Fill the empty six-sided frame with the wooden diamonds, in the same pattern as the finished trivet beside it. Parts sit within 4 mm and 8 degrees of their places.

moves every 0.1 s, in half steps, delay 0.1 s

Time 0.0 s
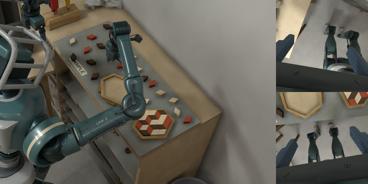C551 R505809528499600500567500425110e519782460 L413806566500600499567499425110e339757566

hold
R500496500 L500496500
R500482500e500482500 L500482500e500484500
R500466500e500466500 L500466500e500466500
R500454500e500456500 L500454500e500456500
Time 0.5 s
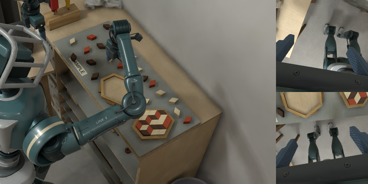C551 R505806528499600500567500425110e519780460 L413803566500600499567499425110e339756566

R500448500e498452502 L500448500e500454498
R500452500e498454500 L500452500e500456498
R500458500e500460500 L500460500e500458500
R500460500e500460500 L500460500e500458500
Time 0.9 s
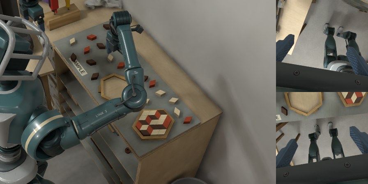C551 R505795528499600500567500425110e519770460 L413793566500600499567499425110e339746566

R500460500e500460500 L500460500e500460500
R500462500e500462500 L500462500e500462500
R500470500e502466498 L500470500e500464502
R500486500e503478496 L500486500e499476504
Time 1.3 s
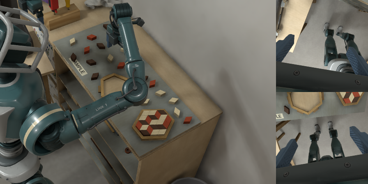C551 R505787528499600500567500425110e519762460 L413784566500600499567499425110e339738566

hold
hold
L500498500
hold
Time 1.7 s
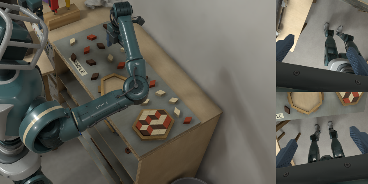C551 R505786528499600500567500425110e519759460 L413784566500600499567499425110e339735566

hold
B501500495
B504501486
B507503474
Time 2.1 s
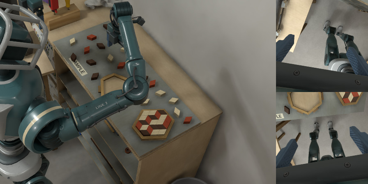C551 R505786527500600500566500425110e519759460 L414783566501600499566499425110e339735567

B510504462
B512504452
B515505443
B517505436
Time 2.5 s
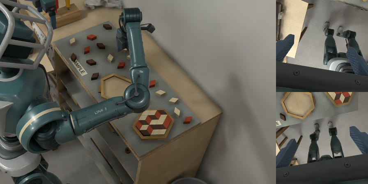C551 R515786518500600500556500417110e520759451 L430783568500600499556499417110e353735576

B519506430
B520506425
B520506422
B520506421
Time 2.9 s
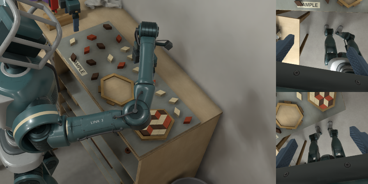C551 R530786500499600500537500407110e520759434 L457783567500600499537499407110e382735591

B520506424
B519506427
B518505433
B516505439
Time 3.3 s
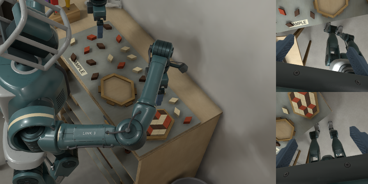C551 R540786478499600500515500401110e516759415 L484783560500600499515499401110e418734600

B514504448
B511504457
B508503467
B505502479
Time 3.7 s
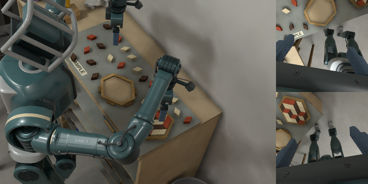C551 R544786462499600500500500400110e510759403 L501783551500600499500499400110e444734602

hold
hold
hold
hold
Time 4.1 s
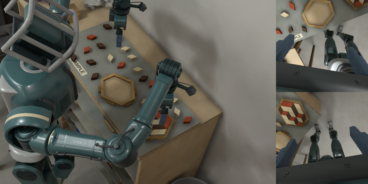C551 R544786460499600500498500400110e508759401 L503783550500600499498499400110e449734601

hold
hold
L502500502
L502502511498496500500
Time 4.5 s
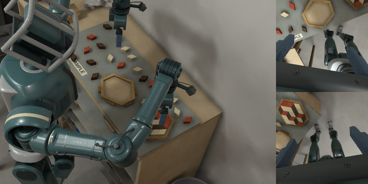C551 R544786460499600500498500400110e509759401 L503783550500600499498499400110e449735601

L507504520496492497500
L511506530497488495500e485522515
L513510541495484495500e480528519
L515516550493482497500e477538524
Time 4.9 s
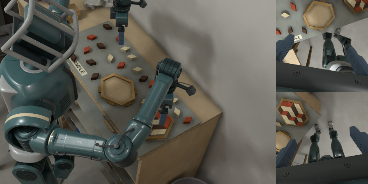C551 R544786460499600500498500400110e509759401 L505784555502600497504497400110e448738604

L516524556491480496500e479550527
L518532558491478496500e480560529
L518542558489476496500e485570528
L518552554488478498500e489578526
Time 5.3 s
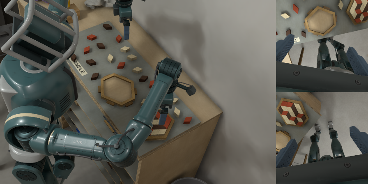C551 R544786460499600500498500400110e509759401 L509790567506599490520489403110e443749610

L520564544487480502500e500582522
L524574533489482504500e513588517
L527582521491486504500e522590512
L529586506491492506500e528590503
